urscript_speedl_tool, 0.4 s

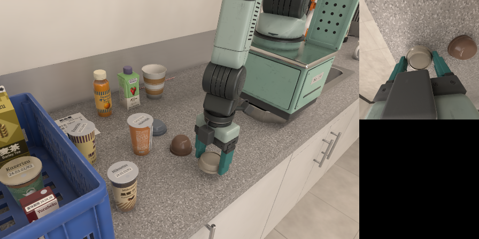R 103 450 494, 0 100 0, -67 0 75, 69. Camera 492, 3 56 83, 100 -5 0

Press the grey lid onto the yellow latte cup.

speedl(in_tool([0.094, 0.093, -0.158, 0.00, 0.00, 0.00]), a=5)
rq_move(90)
